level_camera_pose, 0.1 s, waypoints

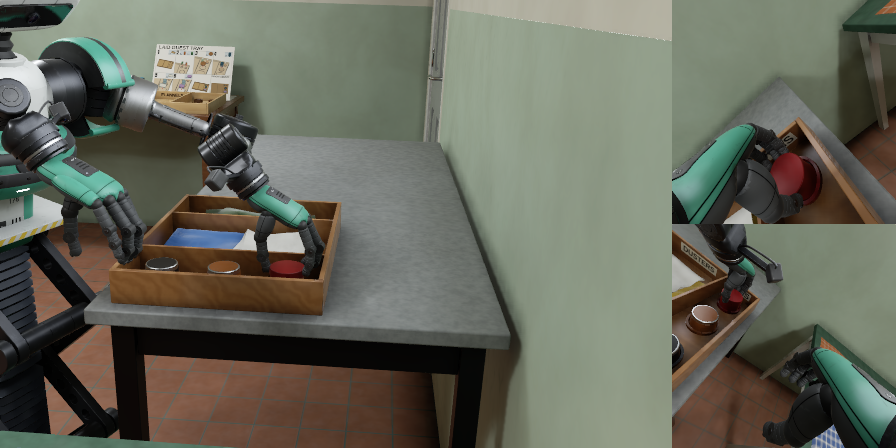R -310 336 874, 1 100 0, 100 -1 -10, 63, tips 15 8 125, 21 86 126, 3 86 125, -12 86 122, -27 88 109. L -69 427 1053, 3 100 2, -99 2 14, 52, tips 15 -13 124, 21 -80 125, 5 -81 125, -12 -72 122, -27 -75 110. Base. Camera 1325, 1 32 95, 100 -3 0
R423584468501600500600499490063t500500500i500500500m500500500r500500500l500500500 L483607513503600502401502514052t500500500i500500500m500500500r500500500l500500500 B500500500

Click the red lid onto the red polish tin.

R423584468501600500600499492064t500499500m500501500 L483608513502600501401502514038t503469493i499519497m500512497r500501500
